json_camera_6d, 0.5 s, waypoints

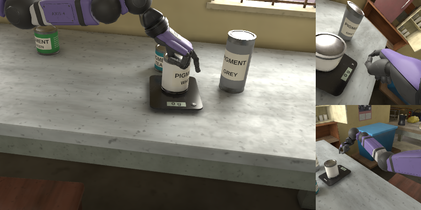R 54 -95 911, -4 84 54, 100 4 1, 0, tips 32 78 94, 29 110 115, 5 29 74, -8 26 69, -19 28 65. Camera 559, 5 -84 -54
{"arm": {"position": [0.054, -0.095, 0.911], "rotation": [0.015, -0.544, 0.839, 0.999, 0.044, 0.011], "gripper": 0.000, "thumb": [0.032, 0.078, 0.094], "index": [0.029, 0.110, 0.115], "middle": [0.005, 0.029, 0.074], "ring": [-0.008, 0.026, 0.069], "little": [-0.019, 0.028, 0.065]}}

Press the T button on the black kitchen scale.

{"done": true}
